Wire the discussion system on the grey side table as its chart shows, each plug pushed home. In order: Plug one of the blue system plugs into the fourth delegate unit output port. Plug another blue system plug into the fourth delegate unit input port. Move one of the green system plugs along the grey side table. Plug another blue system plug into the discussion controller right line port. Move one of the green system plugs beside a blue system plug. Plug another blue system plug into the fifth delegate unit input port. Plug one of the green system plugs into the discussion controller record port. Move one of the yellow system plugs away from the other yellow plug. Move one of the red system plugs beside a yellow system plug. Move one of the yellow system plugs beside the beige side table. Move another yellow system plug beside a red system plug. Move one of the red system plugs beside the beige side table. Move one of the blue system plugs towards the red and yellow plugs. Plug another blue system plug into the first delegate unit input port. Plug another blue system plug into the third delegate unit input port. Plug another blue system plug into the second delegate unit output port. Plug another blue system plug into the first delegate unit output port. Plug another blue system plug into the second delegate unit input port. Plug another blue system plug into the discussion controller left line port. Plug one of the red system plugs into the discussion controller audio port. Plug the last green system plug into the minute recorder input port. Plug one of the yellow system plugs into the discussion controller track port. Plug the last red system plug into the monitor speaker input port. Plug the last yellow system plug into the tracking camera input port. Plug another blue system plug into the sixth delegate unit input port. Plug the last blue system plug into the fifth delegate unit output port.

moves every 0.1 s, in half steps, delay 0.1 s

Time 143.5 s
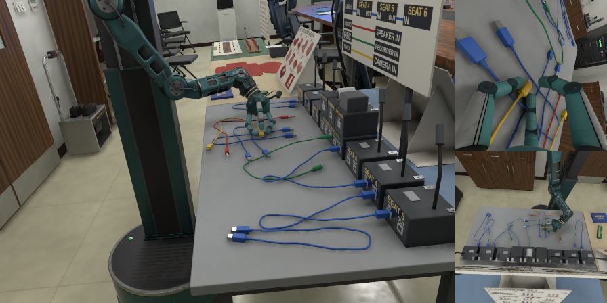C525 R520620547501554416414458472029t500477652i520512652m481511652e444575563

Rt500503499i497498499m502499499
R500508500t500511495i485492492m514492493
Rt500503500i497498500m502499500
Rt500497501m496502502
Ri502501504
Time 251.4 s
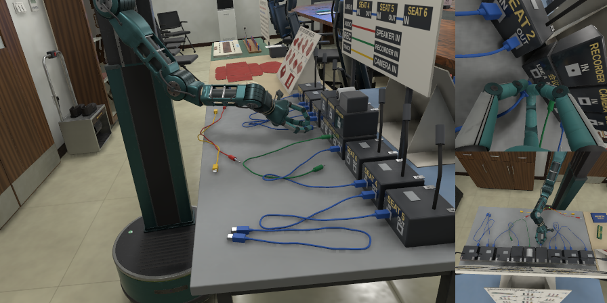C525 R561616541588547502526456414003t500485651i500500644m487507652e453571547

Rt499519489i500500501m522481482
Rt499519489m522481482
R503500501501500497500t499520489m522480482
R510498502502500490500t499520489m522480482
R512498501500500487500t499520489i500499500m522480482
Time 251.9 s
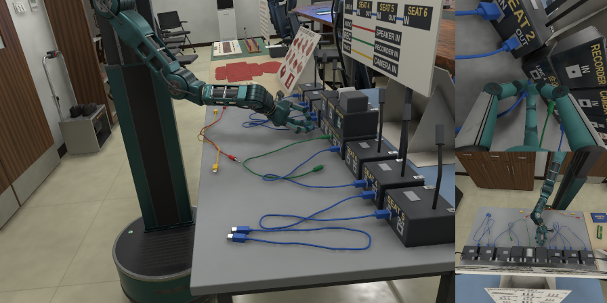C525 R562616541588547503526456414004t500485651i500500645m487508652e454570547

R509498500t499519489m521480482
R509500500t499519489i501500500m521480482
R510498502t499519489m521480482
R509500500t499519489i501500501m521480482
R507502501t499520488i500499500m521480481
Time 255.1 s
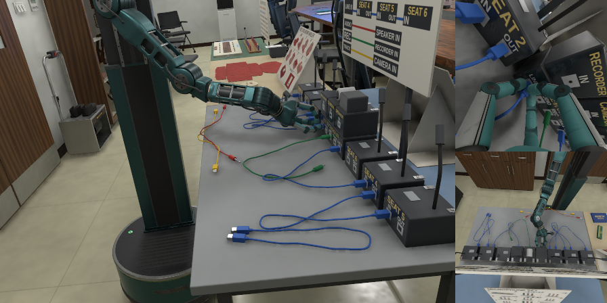C525 R569615541591541503523454414009t500482651i502501644m484509651e460566546

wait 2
R488486499t500496500i508505503m496502500
R475468500t500494501i513507505m495503500
R463456510500498500500t500496501i513508506m496502501
R454452529500494500500i510506505
R451464557499486503500t500500501
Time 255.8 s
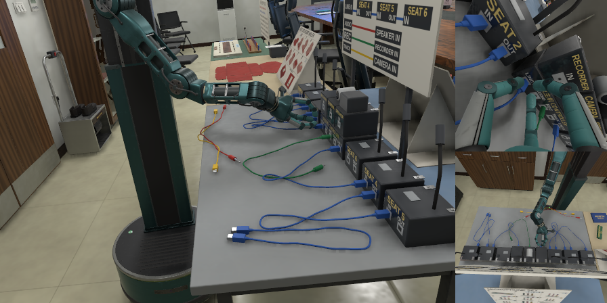C525 R564609542591542503524455414024t500477652i513508649m480511651e454571548

R452480581499480503500i504502502
R455494596499476503500
R460500600499476503500
R460504600499476503500
R461506599499474503500
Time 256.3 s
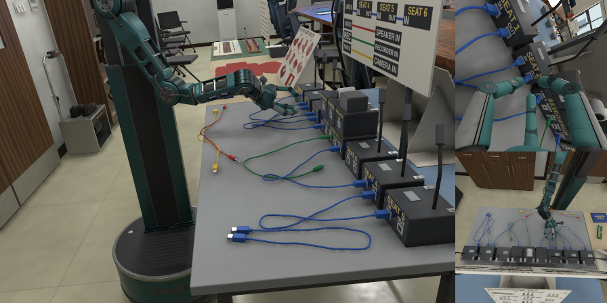C525 R551604564588544518540455420030t500477653i520511653m480512652e443578555

R461506599499474503500
R463508598499474503500
R467508592499476503500
R469506584499480503500
R474504568499484503500
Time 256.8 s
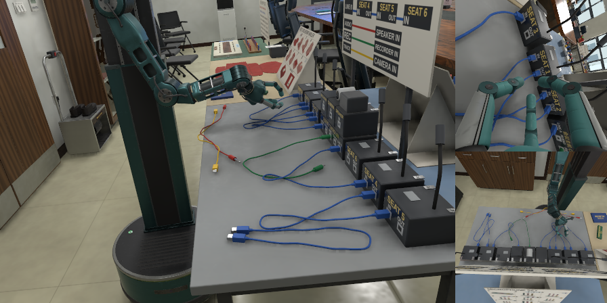C525 R540606591580547537558455432030t500477653i520511653m480512652e439580562

R480502549501486502500
R489502526
hold
hold
hold
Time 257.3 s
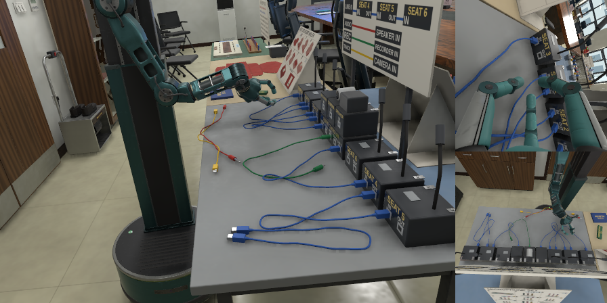C525 R535607603576548545565456438030t500477653i520511653m480512652e438581565

hold
B501500501
B507500507
B519500519
B533501531
R502500495 B544501541
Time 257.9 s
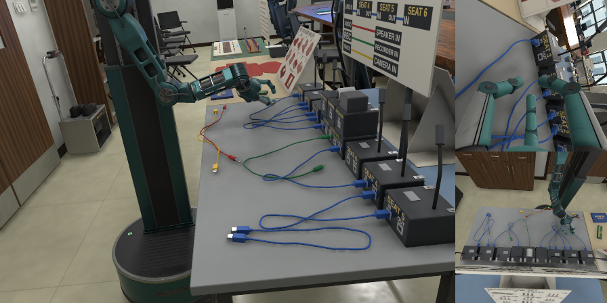C525 R535607604574548547567455440030t500477653i520511653m480512652e439581562

B552502549
B559503557
R501500502 B560503559
B559503557
B554502553
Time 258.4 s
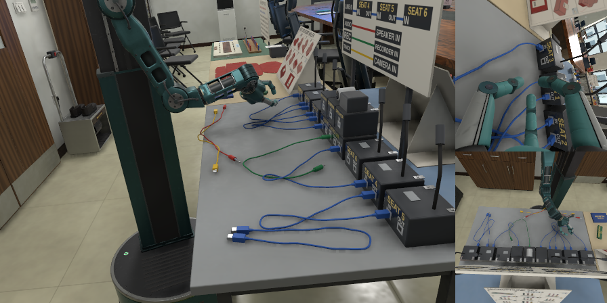C525 R535607600564548561577456454030t500477653i520511653m480512652e449581541

B547502545
B536501536
B523501523
R497500504 B510500510
R496500502
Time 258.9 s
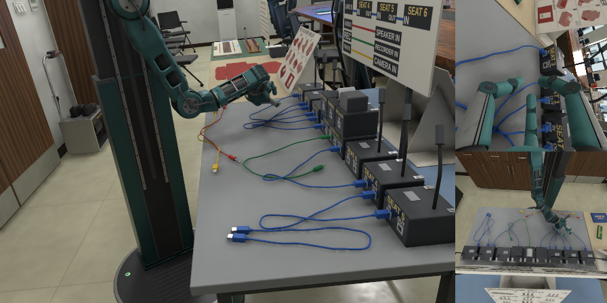C525 R537607597553548570583456467030t500477653i520511653m480512652e460581526

hold
hold
hold
hold
R482498509500494500500 B500500500
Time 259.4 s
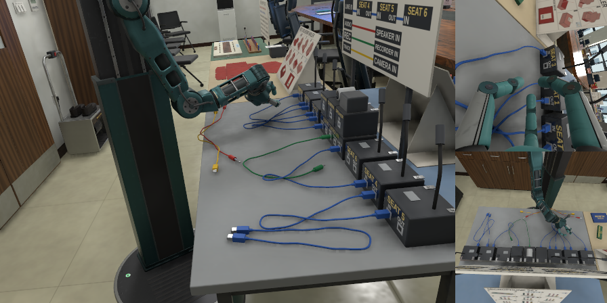C525 R536607597553548570583456467030t500477653i520511653m480512652e460581525

R460498523498488501500
R444498531498484501500
R435496536498480501500
R425496542497478504500
R418496545497476504500
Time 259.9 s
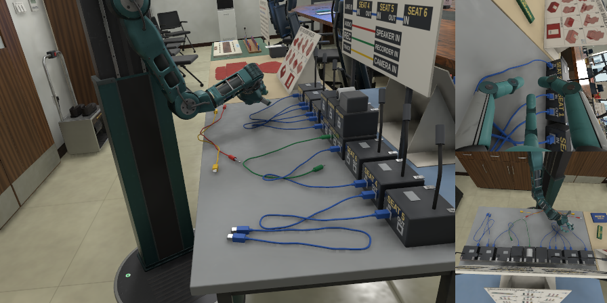C525 R525606603545549575587456477030t500477653i520511653m480512652e457582526

R416498546496474502500
R416502546498474501500
R415508544498474501500
R417512543496476502500
R427518538496478502500
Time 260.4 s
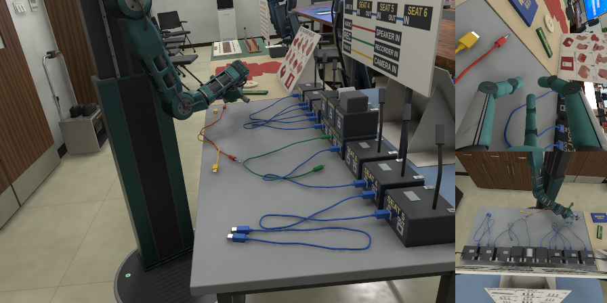C525 R501607616525552582590457499030t500477653i520511653m480512652e452583529

R436522533496480502500
R448520525498484501500
R460516519498488501500
R478510509
hold
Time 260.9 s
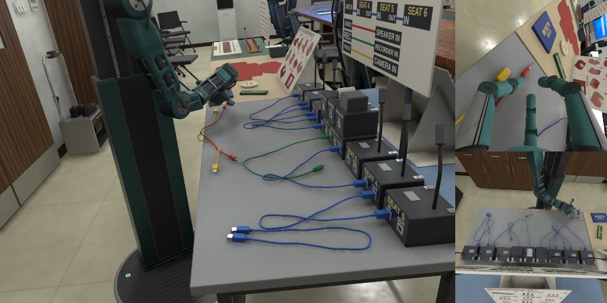C525 R484612624511555583589458515030t500477653i520511653m480512652e449583531

hold
hold
hold
R504500516496500500500
R506502533489500501500
R505506540484500504500
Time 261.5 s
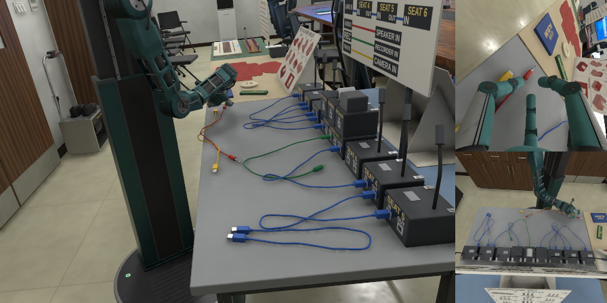C525 R484612626511556582589458517030t500477653i520511653m480512652e450582533

R505510540481500503500
R506514533483500502500
R504518525485500501500
R502520517
R502522512496500502500t500503500i498499500m502499500
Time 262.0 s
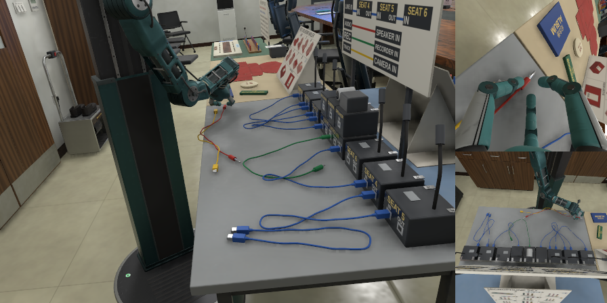C525 R485616635509568573590463522030t500477653i520511653m480512652e456577545

R501522506498500501500t500503499i497498499m503499499
R501516502t500506498i492496497m507496498
R500510500t500501500i499500500m501500500
R500506500t500502499i497498499m503498499
Rt500497501i503502501m498501501
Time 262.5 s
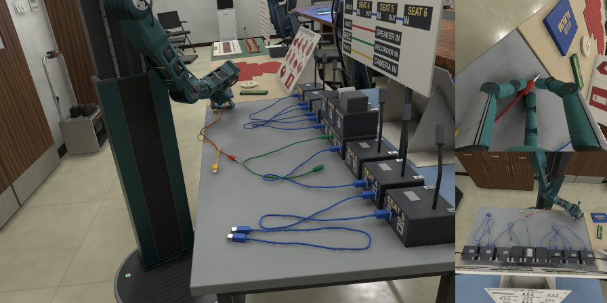C525 R485621637509569572590464523019t500482651i515509651m484509651e457576547

R500504500t500496502i502501501
Rt500498502i500500501m500500501
Rt500501502i497498501m502499501
Rt500502501i496498500
Rt500503501i495497500m503498501
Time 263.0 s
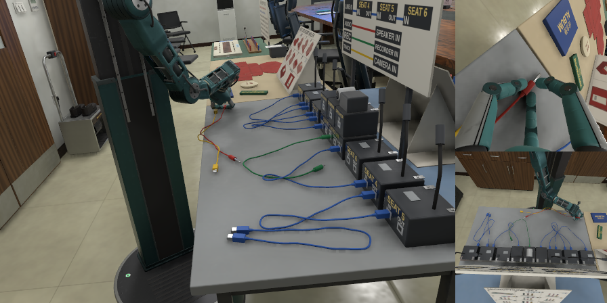C525 R485621637509569572590464523017t500484652i515509653m485509652e457576547

Rt500499500i499499499m501500500
Rt500502499i496498498m504498498
Rt500504497i494497496m506496496
Rt500504498i495497497
hold
